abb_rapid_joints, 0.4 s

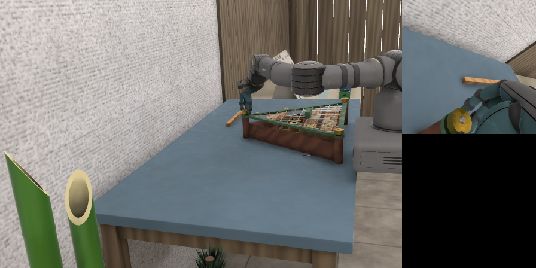R joints -32 90 -92 91 -85 -54 172, 560 -220 103, 1 0 -100, 60 -80 1, 14, tips 12 25 104, 21 59 106, 4 46 102. Torso joints 580. Base. Camera 161 1293 491, 35 -89 -28, -94 -34 -8
MoveAbsJ [-31.8,90.4,-91.5,91.3,-84.8,-54.5,172.1], vmax, fine, tool0;
g_MoveTo 14.2;
Set_thumb [12.0,25.4,103.7];
Set_index [21.1,58.6,105.5];
Set_middle [4.2,45.8,101.5];
Set_torso [580.5];
Set_base [0.0,0.0,0.0];

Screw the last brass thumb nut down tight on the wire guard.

MoveAbsJ [-32.2,89.7,-91.6,92.9,-84.2,-54.7,170.1], vmax, fine, tool0;
g_MoveTo 15.5;
Set_thumb [12.1,24.0,103.8];
Set_index [21.1,59.9,105.6];
Set_middle [4.2,46.8,101.5];
Set_base [0.1,0.1,0.0];
